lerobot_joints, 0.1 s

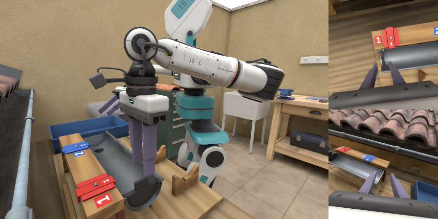R joints 95 8 -104 102 -150 41 -102, 505 200 254, 54 68 -49, 78 -63 -1, 50. L joints 124 99 -110 94 85 -104 -152, 319 594 225, 0 1 -100, 54 -84 -1, 42. Torso joints 369. Base. Camera 302 930 438, -9 -97 -24, -100 9 1
{"right_j1.pos": 94.6, "right_j2.pos": 8.4, "right_j3.pos": -104.2, "right_j4.pos": 102.1, "right_j5.pos": -149.7, "right_j6.pos": 41.1, "right_j7.pos": -101.5, "right_grip.pos": 39, "left_j1.pos": 124.1, "left_j2.pos": 98.8, "left_j3.pos": -110.1, "left_j4.pos": 93.9, "left_j5.pos": 85.5, "left_j6.pos": -104.0, "left_j7.pos": -151.5, "left_grip.pos": 33, "t1.pos": 369.4, "forward.pos": 0.0, "left.pos": 0.0, "turn_left.pos": 0.0}

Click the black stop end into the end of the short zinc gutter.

{"right_j1.pos": 96.8, "right_j2.pos": 11.0, "right_j3.pos": -103.8, "right_j4.pos": 106.2, "right_j5.pos": -147.6, "right_j6.pos": 42.3, "right_j7.pos": -101.5, "right_grip.pos": 42, "left_j1.pos": 130.5, "left_j2.pos": 100.0, "left_j3.pos": -107.8, "left_j4.pos": 96.9, "left_j5.pos": 85.6, "left_j6.pos": -112.7, "left_j7.pos": -149.9, "left_grip.pos": 38, "t1.pos": 369.9, "forward.pos": 0.0, "left.pos": 0.0, "turn_left.pos": 0.0}
